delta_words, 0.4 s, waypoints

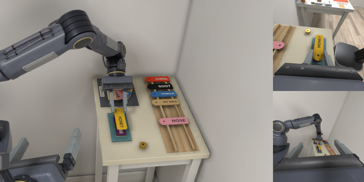R -127 482 446, 11 7 99, 92 -38 -7, 110. L 13 771 894, 15 66 -74, -98 0 -19, 35. Base. Camera 825, 6 61 79, 99 -10 0

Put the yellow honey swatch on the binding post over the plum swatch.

R right 0 tipaway 0 L down 8 close 8
